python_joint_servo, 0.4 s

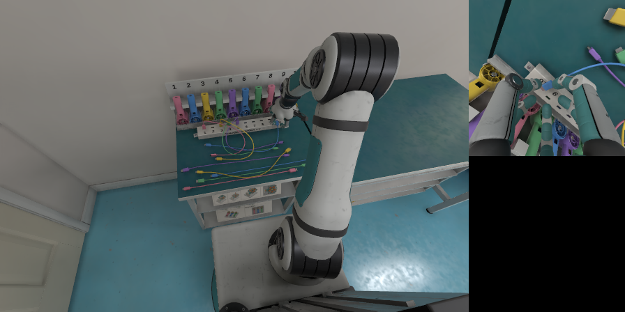R joints 15 29 107 -1 24 -94, 642 -157 80, 33 -10 -94, 17 98 -4, 41, tips 0 -28 146, 27 -9 147, 17 23 146, -16 23 147, -26 -9 147. Torso joints 622. Base. Head -10 56. Camera 13 174 756, 55 -10 -83, -17 -99 0
arm.servo_j([0.261, 0.504, 1.864, -0.021, 0.423, -1.646])
arm.gripper.move(0.041)
arm.move_thumb(0.000, -0.028, 0.146)
arm.move_index(0.027, -0.009, 0.147)
arm.move_middle(0.017, 0.023, 0.146)
arm.move_ring(-0.016, 0.023, 0.147)
arm.move_little(-0.026, -0.009, 0.147)
torso.move(0.622)
base.move(0.000, 0.000, 0.000)
head.move(-0.172, 0.973)

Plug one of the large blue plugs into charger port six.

arm.servo_j([0.270, 0.485, 2.106, -0.119, -0.125, -1.744])
arm.gripper.move(0.027)
arm.move_thumb(0.000, -0.022, 0.143)
arm.move_index(0.017, -0.006, 0.142)
arm.move_middle(0.011, 0.016, 0.143)
arm.move_ring(-0.010, 0.015, 0.142)
arm.move_little(-0.017, -0.005, 0.142)
